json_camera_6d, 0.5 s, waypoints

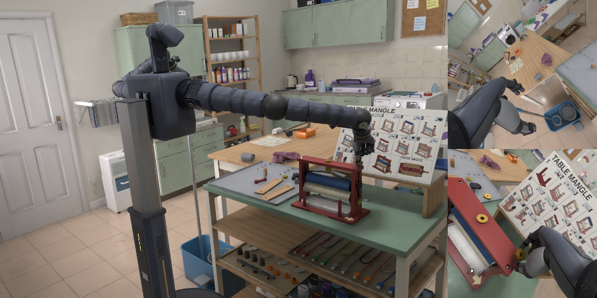R 534 50 1429, 9 96 26, 44 -27 86, 16, tips 15 26 124, 16 69 125, 6 44 74, -9 40 66, -21 39 60. L -224 -344 2064, 8 96 27, -74 24 -63, 75, tips 15 -2 125, 24 -92 125, 6 -92 126, -10 -40 66, -21 -40 59. Base. Camera 701, -8 -96 -26
{"right": {"position": [0.534, 0.050, 1.429], "rotation": [-0.894, -0.038, 0.446, 0.438, -0.274, 0.856], "gripper": 0.016, "thumb": [0.015, 0.026, 0.124], "index": [0.016, 0.069, 0.125], "middle": [0.006, 0.044, 0.074], "ring": [-0.009, 0.040, 0.066], "little": [-0.021, 0.039, 0.060]}, "left": {"position": [-0.224, -0.344, 2.064], "rotation": [0.672, 0.146, -0.726, -0.737, 0.236, -0.634], "gripper": 0.075, "thumb": [0.015, -0.002, 0.125], "index": [0.024, -0.092, 0.125], "middle": [0.006, -0.092, 0.126], "ring": [-0.010, -0.040, 0.066], "little": [-0.021, -0.040, 0.059]}, "base": [0.000, 0.000, 0.000]}

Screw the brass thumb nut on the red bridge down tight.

{"right": {"position": [0.532, 0.050, 1.429], "rotation": [-0.894, -0.038, 0.447, 0.439, -0.271, 0.856], "gripper": 0.000, "thumb": [0.016, 0.034, 0.122], "index": [0.016, 0.060, 0.124], "middle": [0.006, 0.044, 0.073], "ring": [-0.009, 0.040, 0.065], "little": [-0.021, 0.040, 0.059]}, "left": {"position": [-0.226, -0.344, 2.064], "rotation": [0.672, 0.145, -0.727, -0.737, 0.237, -0.634], "gripper": 0.075, "thumb": [0.015, -0.002, 0.125], "index": [0.024, -0.092, 0.125], "middle": [0.006, -0.092, 0.126], "ring": [-0.010, -0.040, 0.066], "little": [-0.021, -0.040, 0.059]}, "base": [0.000, 0.000, -0.001]}
